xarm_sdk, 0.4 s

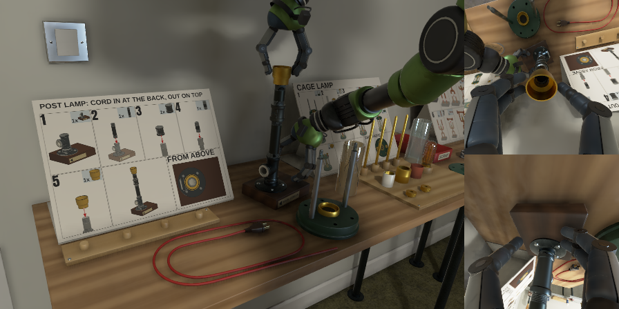R 611 -243 61, 11 41 -91, -94 -25 -23, 60, tips 0 -39 145, 12 38 147, -12 38 147. L 592 -179 341, 0 0 -100, 24 97 0, 49, tips 0 34 145, 12 -32 147, -12 -33 147. Base. Camera -97 335 451, 81 -46 -36, -48 -88 5
right.set_servo_cartesian([611.5, -243.2, 61.5, -165.8, 20.9, -69.8])
right.set_gripper_position(403)
right.move_thumb(0.0, -38.9, 145.5)
right.move_index(11.5, 38.2, 146.5)
right.move_middle(-11.5, 37.9, 146.9)
left.set_servo_cartesian([592.2, -179.1, 340.8, 179.8, 0.0, 166.4])
left.set_gripper_position(331)
left.move_thumb(0.0, 33.6, 145.3)
left.move_index(11.5, -32.4, 146.6)
left.move_middle(-11.5, -32.7, 146.8)
base.move(0.0, 0.0, 0.0)

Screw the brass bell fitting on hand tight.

right.set_servo_cartesian([607.1, -241.6, 52.7, -164.9, 21.1, -69.2])
right.set_gripper_position(464)
right.move_thumb(0.0, -38.8, 145.6)
right.move_index(11.5, 54.3, 147.5)
right.move_middle(-11.5, 38.3, 147.1)
left.set_servo_cartesian([593.2, -179.3, 340.3, 179.9, -0.1, 167.4])
left.set_gripper_position(297)
left.move_thumb(0.0, 29.7, 145.3)
left.move_index(11.5, -28.4, 146.6)
left.move_middle(-11.5, -28.7, 146.8)
